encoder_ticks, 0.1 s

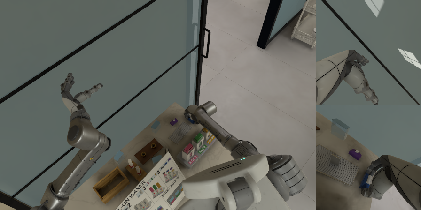R joints 27 14 -13 61 25 -49 -9, 710 -271 19, -3 -1 -100, 95 32 -3, 45, tips 13 19 134, 26 80 135, 7 81 135, -11 44 64. L joints 46 58 -23 133 17 -71 144, 663 224 729, 71 -70 -8, -70 -71 -1, 104, tips 9 10 133, 25 -112 135, 7 -113 135, -11 -113 131. Torso joints 925. Base. Camera -34 181 1438, 55 -18 -82, -41 -91 -8
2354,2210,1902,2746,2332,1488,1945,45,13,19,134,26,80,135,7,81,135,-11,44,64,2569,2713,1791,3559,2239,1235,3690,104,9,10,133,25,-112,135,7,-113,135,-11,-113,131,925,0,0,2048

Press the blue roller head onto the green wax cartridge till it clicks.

2348,2225,1900,2798,2352,1444,1931,30,15,40,130,24,69,133,7,71,132,-11,45,62,2569,2713,1791,3560,2239,1235,3690,104,9,10,133,25,-112,135,7,-113,135,-11,-113,131,925,0,0,2048
